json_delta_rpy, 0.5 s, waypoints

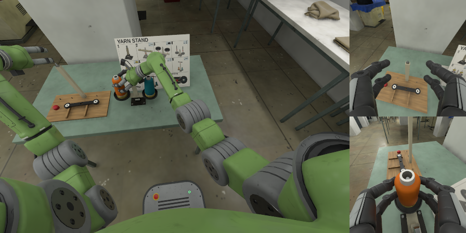R 660 222 151, 13 84 -53, 99 -16 -1, 37, tips 19 -27 146, 18 27 146, -18 29 146, -18 -29 146. L 623 468 348, 83 17 -53, 20 -98 0, 76, tips 19 46 146, 18 -46 146, -18 -46 147, -18 46 147. Base. Camera 103 -6 662, 53 -7 -85, -12 -99 0

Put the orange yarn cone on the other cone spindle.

{"right": {"position": {"x": 0.3, "y": 2.2, "z": -5.9}, "rotation": {"roll": -1.3, "pitch": 0.2, "yaw": 0.0}, "grip": 0.18, "thumb": {"thumb_x": -0.1, "thumb_y": 12.1, "thumb_z": -3.8}, "index": {"index_x": 0.0, "index_y": -19.0, "index_z": -6.0}, "middle": {"middle_x": 0.0, "middle_y": -20.9, "middle_z": -6.0}, "ring": {"ring_x": 0.0, "ring_y": 21.0, "ring_z": -6.9}}, "left": {"position": {"x": -0.2, "y": 0.0, "z": 0.1}, "thumb": {"thumb_x": 0.0, "thumb_y": 0.2, "thumb_z": 0.0}, "index": {"index_x": 0.0, "index_y": -0.3, "index_z": 0.0}, "middle": {"middle_x": 0.0, "middle_y": -0.3, "middle_z": 0.0}, "ring": {"ring_x": 0.0, "ring_y": -0.6, "ring_z": -0.1}}}
